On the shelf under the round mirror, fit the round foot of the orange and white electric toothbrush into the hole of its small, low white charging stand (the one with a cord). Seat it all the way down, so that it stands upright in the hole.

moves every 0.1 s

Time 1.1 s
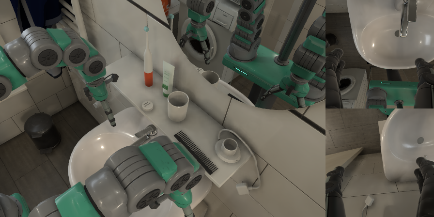C552 R512690314500600500440500580126t500425646i512574647m488574647e462614277 L448690399500600500560500420126t500575645i512426647m488426647e398614362

Lt500499500i500501500m500501500
L499494500502501496500t500494500i500506500m500506500
L498485499506501489500t500488500i500512500m500512500
L497477498509502483500t500488500i500512500m500512500
L496475497510502482500t500490500i500511500m500511500
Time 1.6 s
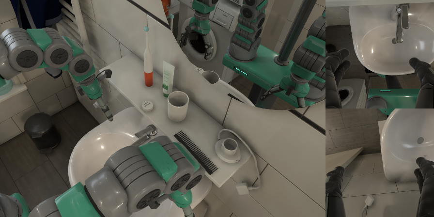C552 R512690314500600500440500580126t500425646i512574647m488574647e462614277 L448684399517598508558497419107t500563646i512439647m488439647e388610357

L496476498510502482500t500493500i500511500m500511500
L496477499510502483500t500495500i500511500m500511500
L497475499510502482500t500495500i500511500m500511500
L498477500510502482500t500494500i500510500m500510500
L499476502511502482500t500493500i500504500m500504500
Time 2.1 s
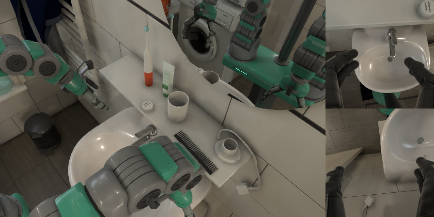C552 R512690314500600500440500580126t500425646i512574647m488574647e462614277 L447671399547585524554494416083t500554646i512454647m488454647e366607346

L500478503511502483500t500492500i500504500m500504500
L501477505511502483500i500500499m500500499
L503481508510502482500t500491500i500511499m500511499
L505485512511502482500t500501500i500502500m500502500
L508492517511501483500t500498499
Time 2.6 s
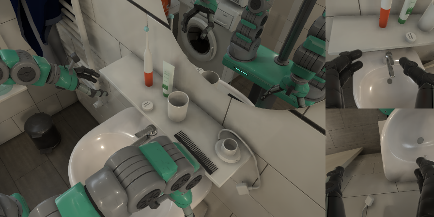C552 R512690314500600500440500580126t500425646i512574647m488574647e462614277 L450661403571561536549495413069t500546646i512460646m488460646e349610343

L511497519511501483500
L514500518511501482500i500498500m500498500
L515503517511501482500t500499500
L517503516512501482500
L518502515512500482500
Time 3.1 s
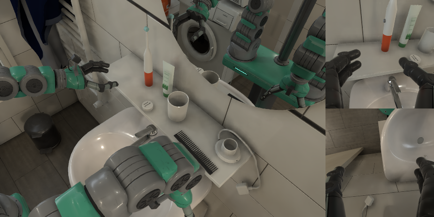C552 R512690314500600500440500580126t500425646i512574647m488574647e462614277 L458660412585529543546497411070t500544645i512457647m488457647e344620354

L519503514512500483500
L520503514511500484500
L521504514510500485500e513532538
L519504512507500488500e516525531
L517502511e516513520
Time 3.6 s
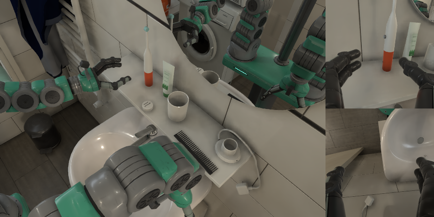C552 R512690314500600500440500580126t500425646i512574647m488574647e462614277 L468661419589501545545500411070t500544645i512457647m488457647e349634370

L513502508501500498500e513504511
L506500504
hold
hold
L502500500t500499500i500501500m500501500
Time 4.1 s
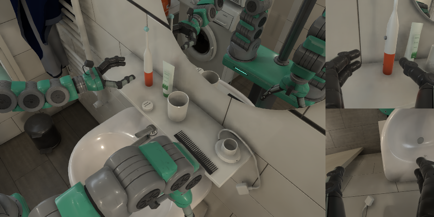C552 R512690314500600500440500580126t500425646i512574647m488574647e462614277 L470661420589500545545500411070t500544645i512457647m488457647e352635373

L510501496t500495500i500505500m500505500
L520503493
L528504495t500495500i500505500m500505500
L531505500t500499500i500501500m500501500
L529504504t500489499i500508499m500508499
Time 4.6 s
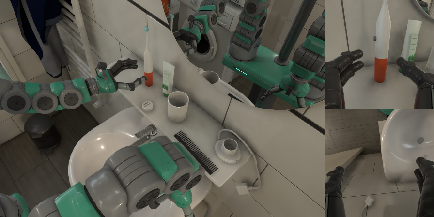C552 R512690314500600500440500580126t500425646i512574647m488574647e462614277 L482662419589500545545500411060t500539645i512462647m488462647e364633373

L523503507t500498500i500502500m500502500
L516500507t500491499i500507499m500507499
L511500506t500502500i500499500m500499500
L506501503
hold
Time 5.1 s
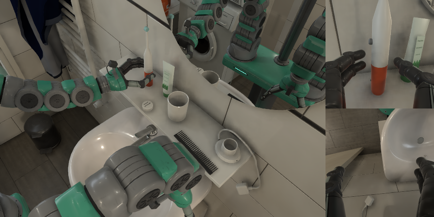C552 R512690314500600500440500580126t500425646i512574647m488574647e462614277 L489662421589500545545500411052t500535645i512466646m488466646e372634375

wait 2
Lt500498501i500502501m500502501
Lt500496501i500504501m500504501
Lt500495500i500505500m500505500
Lt500495500i500505500m500505500
Lt500495500i500505500m500505500
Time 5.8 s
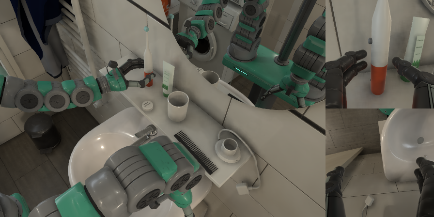C552 R512690314500600500440500580126t500425646i512574647m488574647e462614277 L489662421589500545545500411044t500531646i512470647m488470647e372634375

Lt500495500i500505500m500505500
Lt500495500i500505500m500505500
Lt500495500i500505500m500505500
Lt500495500i500505500m500505500
Lt500495500i500505500m500505500
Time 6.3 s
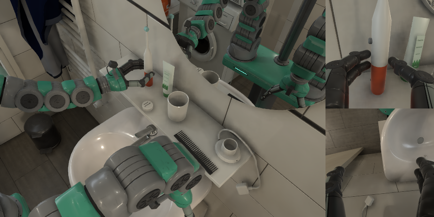C552 R512690314500600500440500580126t500425646i512574647m488574647e462614277 L489662421589500545545500411030t500523646i512477647m488477647e372634375

Lt500495500i500505500m500502500
Lt500492497i500506498m500506498
Lt500476489i500519493m500519493
Lt500463478i500530486m500531486
Lt500460474i500533483m500534483
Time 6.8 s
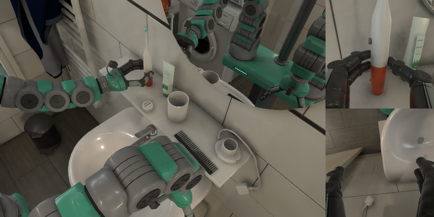C552 R512690314500600500440500580126t500425646i512574647m488574647e462614277 L489662421589500545545500411024t500519645i512479646m488479646e372634375

Li500534483m500534483
hold
hold
L499492498t500462476
L497484496
L492478489
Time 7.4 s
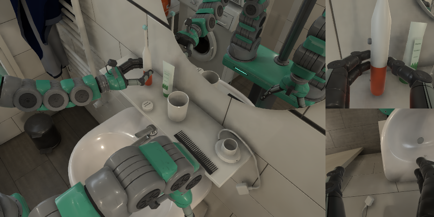C552 R512690314500600500440500580126t500425646i512574647m488574647e462614277 L488659421589500545545500411023t500519644i512479646m488479646e371632373

L486476483501501500500
L480474474501503500500
L477475468500505500500
L480478460500507500500
L487480454500508500500e474491478
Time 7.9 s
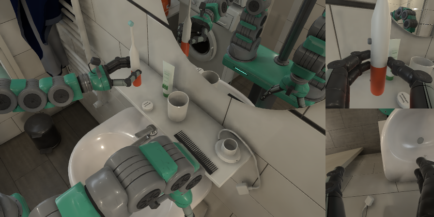C552 R512690314500600500440500580126t500425646i512574647m488574647e462614277 L479648406592500540540500408023t500519644i512479646m488479646e358626363

L501484452500508500500
L513486451500508500500
L524490452500508500500
L530493454500508500500
L533495457500508499500
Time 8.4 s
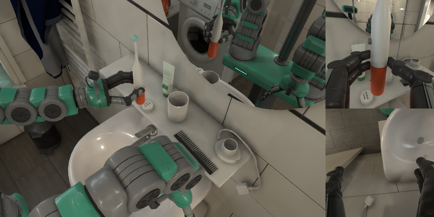C552 R512690314500600500440500580126t500425646i512574647m488574647e462614277 L486642381596501528528500404023t500519644i512479646m488479646e360621351

L535496459500508499500
L536497459500508499500
L535497459500508500500e531497488
L535497460500507500500e531498487
L537497461500507499500e533500491
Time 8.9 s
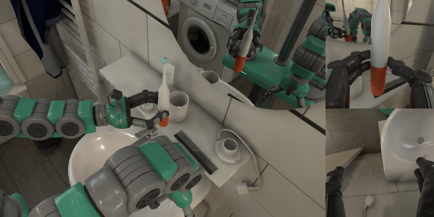C552 R512690314500600500440500580126t500425646i512574647m488574647e462614277 L504640359599501515515500401023t500519644i512479646m488479646e376619345

L541498465500508499500e537503497
L544498470500508499500e540506502
L549499478500507500500
L551500486500507499500
L550500496501507499500
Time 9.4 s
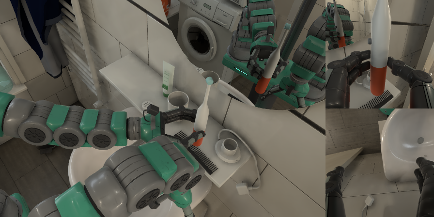C552 R512690314500600500440500580126t500425646i512574647m488574647e462614277 L528639345600501502502500400023t500519644i512479646m488479646e397622346

L547502504500506499500
L541502510500504499500
L533502512
L525502512
L518502510
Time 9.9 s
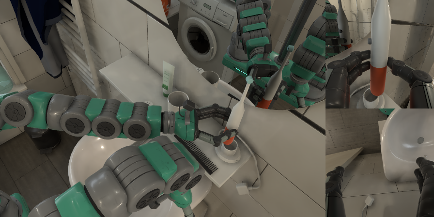C552 R512690314500600500440500580126t500425646i512574647m488574647e462614277 L548640347600501495495500400023t500519644i512479646m488479646e415634356

L510501507
hold
hold
L499500501500499500500
L500500501
